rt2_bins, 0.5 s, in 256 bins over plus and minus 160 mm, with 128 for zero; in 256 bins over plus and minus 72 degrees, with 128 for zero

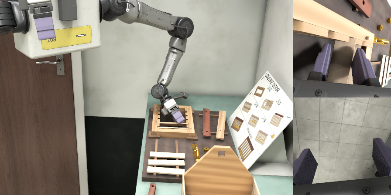R 503 -251 631, 13 6 -99, 93 -36 10, 94. L 247 474 59, 78 11 -62, 58 -50 65, 37. Base. Camera 1348 -591 840, -72 56 -40, 61 79 2

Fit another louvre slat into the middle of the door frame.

0 128 128 128 128 128 128 0 132 123 156 148 151 131 153 128 128 128
